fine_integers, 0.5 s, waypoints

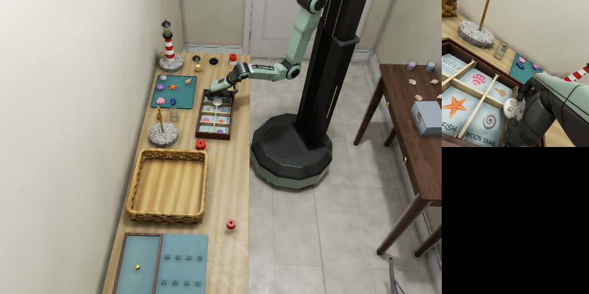R 570 24 37, 0 0 -100, 84 -55 0, 28, tips 21 24 129, 22 88 131, 8 54 76, -13 51 68. Base. Camera 1041 1440 1522, -20 -59 -79, -94 33 0
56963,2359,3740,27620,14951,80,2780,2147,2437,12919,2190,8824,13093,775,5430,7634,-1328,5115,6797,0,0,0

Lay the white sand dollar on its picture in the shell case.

56966,2362,3771,27615,14955,97,3046,2157,2217,12941,2188,9029,13111,777,5435,7630,-1326,5119,6790,-6,0,-2
